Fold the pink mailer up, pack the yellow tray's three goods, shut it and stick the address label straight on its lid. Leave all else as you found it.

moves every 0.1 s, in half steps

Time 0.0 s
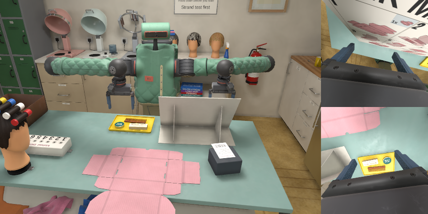C527 R442636520500600500400500505110e336597587 L577644543500600500400500505110e667607630

R498498502 L498496502
R498496502 L498494502
R498490502e507498493 L498490504e495492490
R498482504e507488493 L498482504e497482490
R498472504e507480493 L498472504e495474490
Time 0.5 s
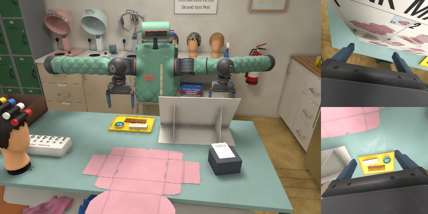C527 R442634520500600500400500505110e336595587 L577641543500600500400500505110e667606630

R498466504e507476493 L498466502e495468490
R498460502e509470491 L498460502e495464490
R498454502e509464491 L498452502e495458490
R498450502e509462491 L498448502e495456490
R498452504e507464493 L498450502e495456490
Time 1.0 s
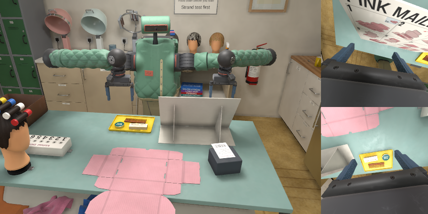C527 R442623520500600500400500505110e336585587 L577630543500600500400500505110e667596630

R498456504e507466493 L498456504e495460490
R498460502e507468491 L498460504e495462490
R498458502e509466491 L498458502e495460490
R498460502e507466491 L498460502e495460490
R498458504e507466491 L498456504e495460490
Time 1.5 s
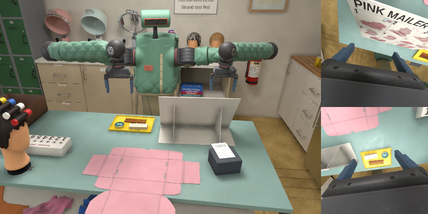C527 R442612520500600500400500505110e336575587 L577620543500600500400500505110e667586630

R498456504e507462491 L498454502e495456490
R498454504e509462491 L498452502e495454490
R498456502e509464491 L498454502e495456490
R498458502e509466491 L498458504e495460490
R498460502e509466491 L498458504e495460488
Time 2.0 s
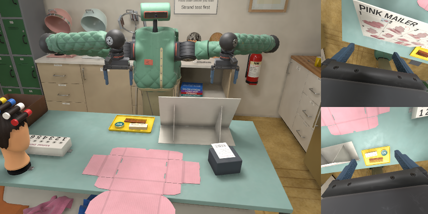C527 R442602520500600500400500505110e336564587 L577610543500600500400500505110e667575630

R498458504e507464491 L498458502e495458488
R498454504e507462491 L498454502e495454488
R498450504e509460491 L498450504e495452490
R498454502e509460491 L498452504e495454490
R498454502e509462491 L498452504e495456488
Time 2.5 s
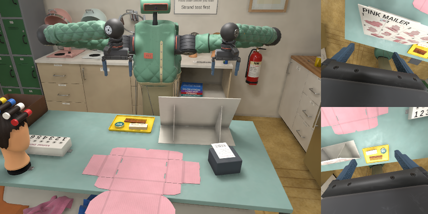C527 R442590520500600500400500505110e336553587 L577597543500600500400500505110e667563630

R498454502e509462491 L498454502e495454488
R498454504e509462491 L498454502e495454488
R498454504e509460491 L498452502e495454488
R498450504e509458491 L498450504e495452488
R498450504e509458491 L498448504e495450488
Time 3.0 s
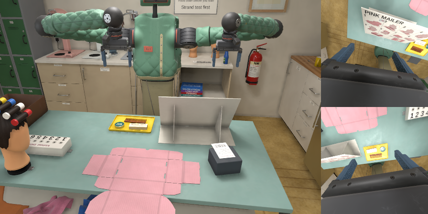C527 R442578520500600500400500505110e336541587 L577586543500600500400500505110e667552630

R498450504e509458491 L498448504e495450488
R498452504e509458491 L498450504e495450488
R498452502e509458491 L498450504e495450488
R498450502e509460491 L498450502e493452487
R498454502e509462491 L498454502e493454487
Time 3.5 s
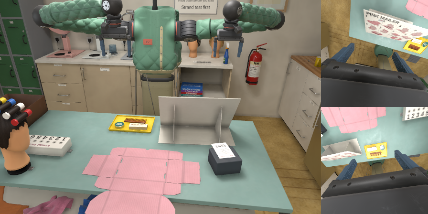C527 R442565520500600500400500505110e336528587 L577573542500600500400500505110e667539630

R498458504e509466491 L498456504e495458488
R498458504e509464491 L498456504e495458488
R498456504e509464491 L496456504e493458485
R498458504e509466491 L496458504e493458485
R498462504e509468491 L498462504e495460488
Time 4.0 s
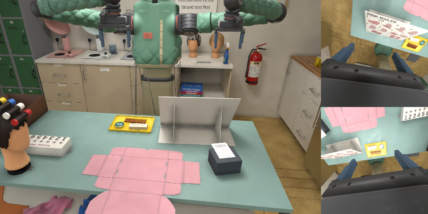C527 R442555520500600500400500505110e336518587 L577563543500600500400500505110e667528630

R498472504e507474489 L498472502e495462488
R498480502e507482489 L498480502e495472490
R498488502 L498488504
hold
R498494504
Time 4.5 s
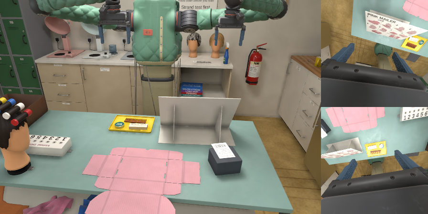C527 R442552520500600500400500505110e335513587 L577560543500600500400500505110e667523630

hold
hold
hold
B501504498
B504511494
B506519490
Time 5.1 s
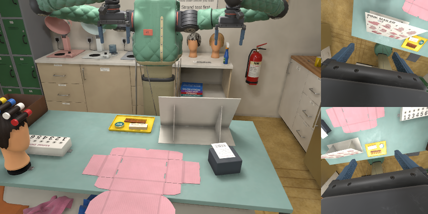C527 R442552520500600500400500506110e337513587 L577559542500600500400500506110e669523628

B508526486
B511534482
B514539480
B516545477
B516548474
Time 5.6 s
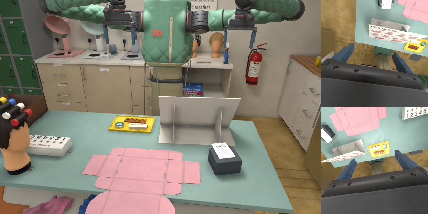C527 R449552514500600500401500513110e347513590 L586560526500600500401500514110e681523608

B517550473
B518552473
B518551473
B517550474
B516549475
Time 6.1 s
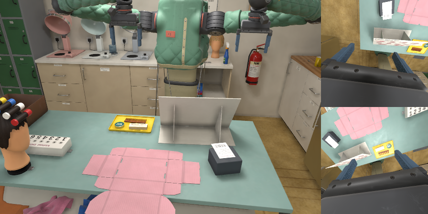C527 R457552508500600500403500523110e363513593 L594560505500600500403500523110e697523578

B514543477
B513538479
B511533483
B509526487
B506518490
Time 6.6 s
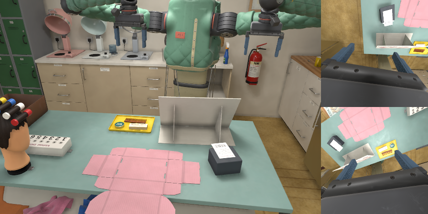C527 R462552503500600500404500529110e374513595 L599560492500600500404500529110e706523555

B503509495
hold
hold
hold
hold
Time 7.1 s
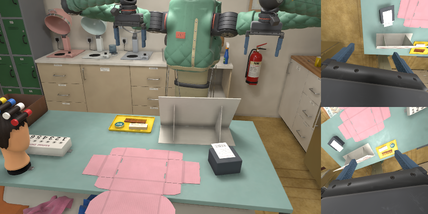C527 R461552503500600500405500530110e375513595 L598559491500600500405500530110e708523553

hold
R502498500 E498502
E486519
E465549
E442581
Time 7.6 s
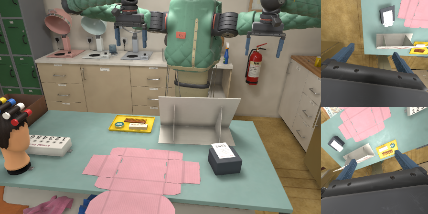C527 R462552502500600500405500530110e375513594 L599560490500600500405500530110e708523553

E428602
E428601
E443579
hold
hold
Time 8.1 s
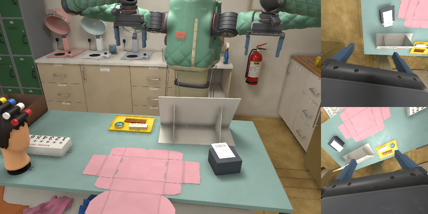C527 R462552503500600500405500530110e375513594 L599560491500600500405500530110e708523553

hold
hold
hold
hold
hold
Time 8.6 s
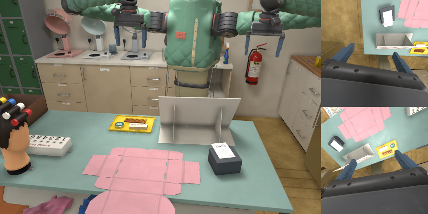C527 R462552503500600500405500530110e375513594 L599560491500600500405500530110e708523553

R531502500500512481500 L480518491499500498495
R565506495502524461495 L462542477499498498484
R591504488507538444500e505552474 L438570456501498497500
R603496481512548436491e505558474 L425586443501496497489
R603490469518556430500e503568475 L415598439499496498500
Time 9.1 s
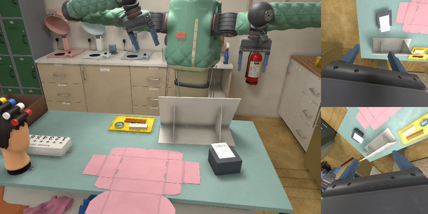C527 R483552499540591500425533558099e375521591 L585576480502600501404502528083e698522541

R591486458522558430494e505576474 L415598439498496497490
R575478447525560430500e505570478 L418596443498496497500
R562474436529562433495 L419596444498496497489
R544470423533564432500 L418596443496496498500e396520419
R528468412538566432494 L414598440497496499490e387526420
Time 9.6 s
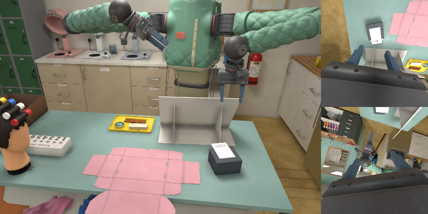C527 R499547481582555484493537593082e375537588 L564603464506600500403505524053e676525521

R504470401541566433500 L415598439497496499500e383534424
R490476396542564434495 L417598438498496497489e379544429
R473484392544564438500 L417598438498496497500e375552434
R459492396543560440494 L415596439496496498489e372556441
R443502392545562439500 L417596441496496498500e369564447
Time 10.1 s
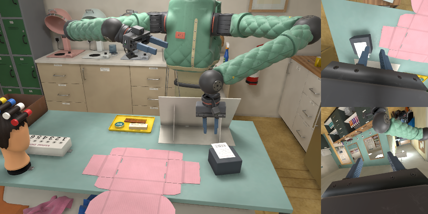C527 R494544453585520450553486584071e376545586 L542630447509600500402508521030e648534505

R429514389547566438495 L415598439497496499490e363572453
R415524393547566438500 L417602438499496498500e358576461
R410536403544562442494 L424602441498496497496e357580471
R399554409546562441500 L439608455e376588482
R390568413548566440495 L459614471e399590492
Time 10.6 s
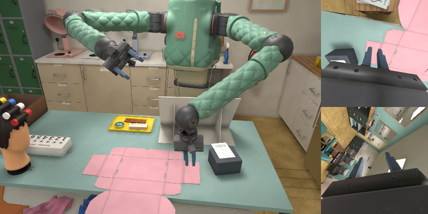C527 R470555426553510416560426529055e379534584 L523659432511599501402511518016e617551497

R389580427545564444500 L484598486
R392582440545564447494 L498572497
R389600453545566444500 L506540501
R385612465545570444494
R387624481545570447500
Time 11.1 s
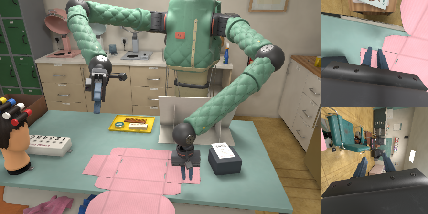C527 R441582412509532406514406470043e388519576 L521673431511599500402510518016e611562497

R397620493542568450494
R406624508542566453500
R416622519540566454500e555526445 L501498502
R428622533539568457494e522582460
R435634547543572455500e501634471
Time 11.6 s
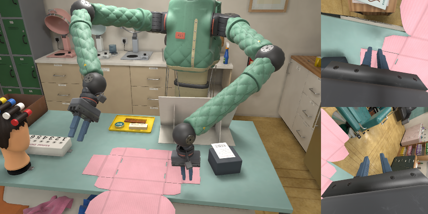C527 R419615415479566428450429450031e397521568 L521673431511599500402510518016e610562497

R446636561544574454494e509634469
R460628569544572457500e530606460
R479622576546574460494e544594457
R497616582549576461500e551600457
R516608587547574462497e552602458
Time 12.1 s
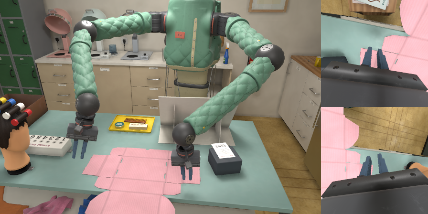C527 R412648434478595478405474481016e398544563 L521673431511599500402511518016e611561497

R532606586544570465500e555602464
R530596564534550474500e556602465
R513600529518524487500e563602468
R500578507e560584468
R498536501
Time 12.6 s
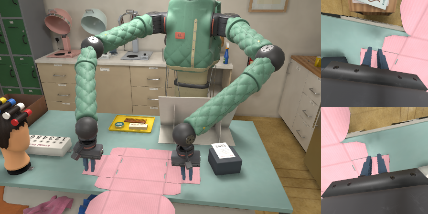C527 R416673443491600503401491506016e406563559 L521673431511599500402510518016e611562497

hold
hold
R501494502
hold
hold
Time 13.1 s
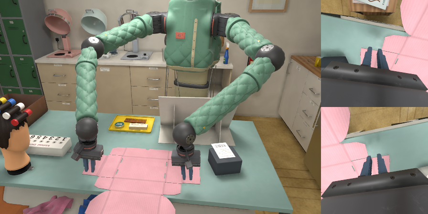C527 R416673443490600502401490506016e406564559 L521673431511599500402510518016e611562497

L501496502
hold
hold
hold
R499512503 L499504503
R500530500 L499514503
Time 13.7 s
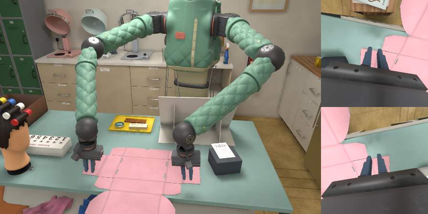C527 R416674443490600502401490506016e406564558 L521673431511599500402510518016e611562497

R500542500 L498528501
R500540500 L496536498e455538504
R499532503 L494542499
R501520502 L496536500
R502514503 L499528503
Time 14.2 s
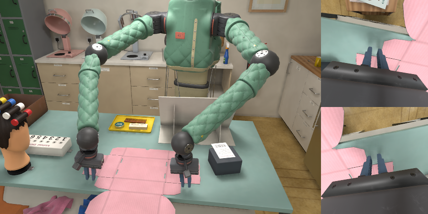C527 R416684443490600503401490506016e410572557 L520683430511599500402511518016e606568498

R502508503 L499514503
R499506503 L502508503
R499504503 L502506503
R499504503 L501504502
R502502503 L499502503
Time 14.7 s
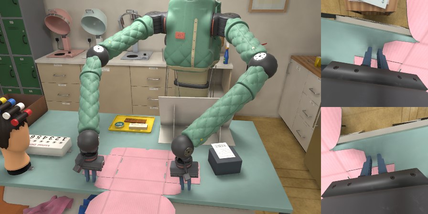C527 R416686443490600502401490506016e412574557 L520686431511599500402510518016e605570498

R502502503 L501500502
hold
hold
L501502502
L501504502
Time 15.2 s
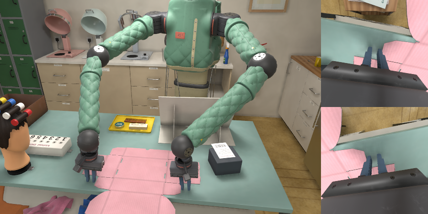C527 R416686443490600502401490506016e412574557 L520687431510599500402510518016e605571498

hold
R500502504501500502500
hold
hold
R507502503 L498502501
R508500502 L494498501
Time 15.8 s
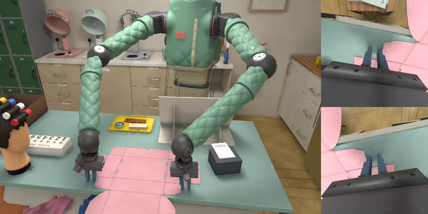C527 R416686443490599502401490506016e413575556 L520687431510599500402510518015e605571499

R513500502 L489498502
R513500502497500499500 L490496504496498500500
R511496503484500501500e502502496 L495494503483498503500
R510494501471500502500 L497490502470500505500e503486498
R508492502462498500500 L498488504463502509500e512482497
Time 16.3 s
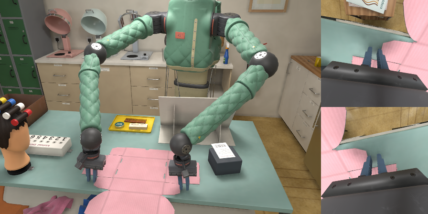C527 R417686442488599492401489508015e407570559 L519686430510599489402511516015e607568498

R508490505460500496500 L496488505462500512500e516488499
R509492506470508493500 L495490508472492515500e515502502
R509492506479516489500 L495492510483484515500e507512503
R510486505488512488500 L495486508492488514500e504512502
R511478503495504489500 L493480504498496513500
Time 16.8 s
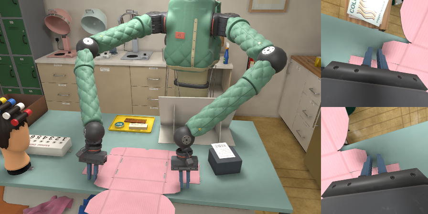C527 R417685443492595470402497517016e396566567 L519685431502595469400504506015e615563498

R510482501 L494480501
R508490502
R507496503499498498500
hold
R507496503499500498500
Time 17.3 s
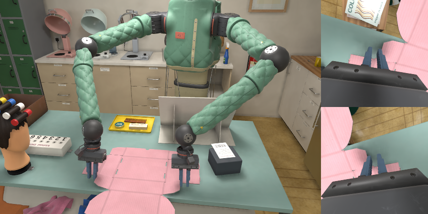C527 R418683443494595470401499517016e395565568 L518683431499595469400501506015e616563498

hold
hold
R513484502500498493500 L491482505501502506500
R519470500502496487500 L486468504504504514500
R523464500503494482500 L480462505505506520500
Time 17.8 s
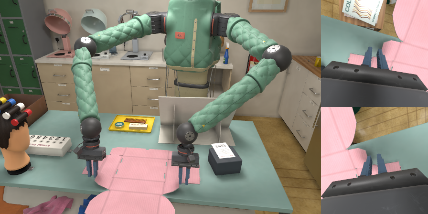C527 R419679443500595470401505515016e393565569 L517679431493595471400495508015e619562498

R528468499502492477500 L477468505506508522500
R532474499500492474500 L473474505508508524500
R534480498500490477500 L470478505506510522500e497524502
R538486497504492483500 L464484506507510515500e478522499
R540488496507494493500 L461488505508506505500e455522495
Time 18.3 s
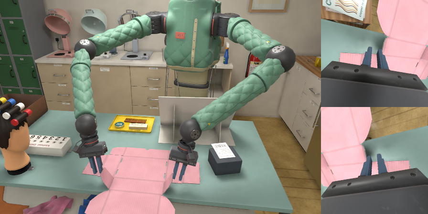C527 R427674442519595473403522509016e391569572 L509674432476595478403479515016e623563499

R543486494513496502500 L458488507512504497500e437520494
R545488496513496506500 L456488508512502493500
R548494498515498505500 L457496510514502492500
R547500499515500505500 L457502510514500492500
R544506499515500505500e573522448 L460508508513500494500
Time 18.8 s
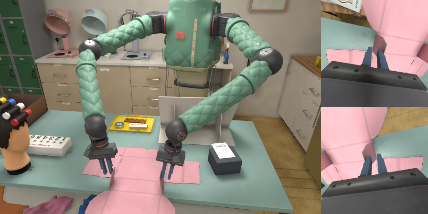C527 R439674440516598486402517509016e400568564 L497673433482598490402483514016e610565498

R541512498514500503500e574526452 L462512507513500494500
R538518497514500503500e578534454 L466518507510500494500
R532524499512500504500 L469522507509498495500
R529526501509500504500 L475526506509498495500
R520524502508502505500 L482526504509500495500
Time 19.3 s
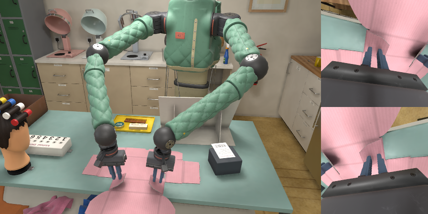C527 R447680439513599497402513511016e412571556 L489680435487599500402487512016e596572499

R513522502 L486522504
R510518501501500502500 L493520504501500497500
R507514503501500502500 L498514504e453524508
R505508504500500504500 L499508503498500497500e456520508
R502502503
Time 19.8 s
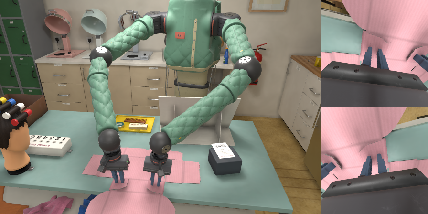C527 R449685439510599499401511512016e417575554 L487685435489599501401489512016e590574499

R501498502
hold
hold
R494476501 L507478500
R483456503 L516456499
R466442507500500504500e503484493 L534442498500500496500
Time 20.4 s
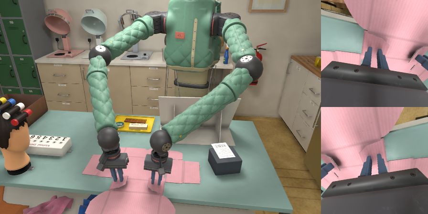C527 R447681439510599498401510512016e415572554 L489681434489599501401489512016e592572499

R457446510501500506500e504482495 L548446498499500491500
R459456506500500507500 L546458498
R464472506501500506506 L538472497500500496506
R465476508501500506500 L536476497500500493500e490496499
R468470506501500506523 L533470496499500491524
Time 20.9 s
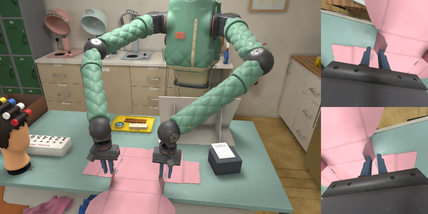C527 R438672440505600499401506512016e409565557 L498672434494600500401494512022e601564497

R495466503501500509500 L506464501499500491500
R526468500500500507500 L476470508499500494500
R531496500500500504500 L470498509500500496500
R515530502e551542473 L487530506
R508540502 L495540503
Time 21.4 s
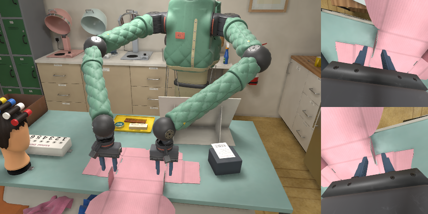C527 R439670440500600500401500512039e411563555 L497670434500600500401500512040e596563497

R502526499 L500528500
R501512502 L503512501
hold
hold
R500494504498500501460 L502496503500500500460
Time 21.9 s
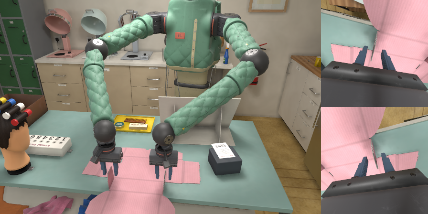C527 R440674440500600500401500512039e412565555 L497674434500600500401500512040e595566498

hold
hold
hold
hold
hold
hold
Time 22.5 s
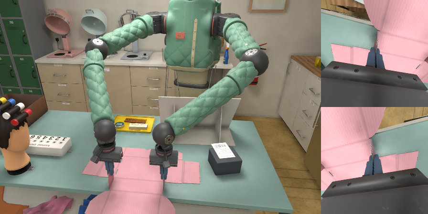C527 R440674440500600499401500512002e412565555 L497674434500600500401500512002e595566498

hold
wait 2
R493496504501504502500 L494496499500504500500
R486496508501508502500 L484496493500508500500
R474496511500512500500 L471496487499512498500e428524509
R465496515500516500500 L461496482497518499500
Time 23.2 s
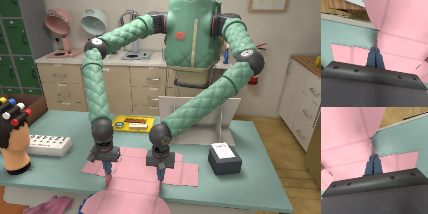C527 R437674441500600500401500517002e410565556 L493674432500600501401500517002e590567498

R459496518500520500500 L451496478498520501500
R459496521501522502500 L449496478498522501500
R460496520501522502500e508516497 L450494479497522499500
R467496518500520500500 L456496482497520499500
R476496515500516500500 L467496488498516501500
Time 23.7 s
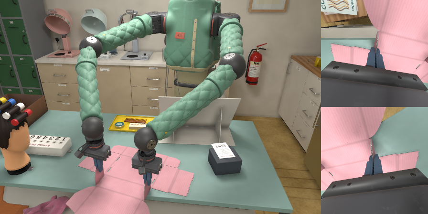C527 R426674446500600499407501536002e404563560 L479674425500600500407500536002e574571501

R487496510500510500500 L481496493498510501500
R496496505 L493494497
L500494500
hold
hold
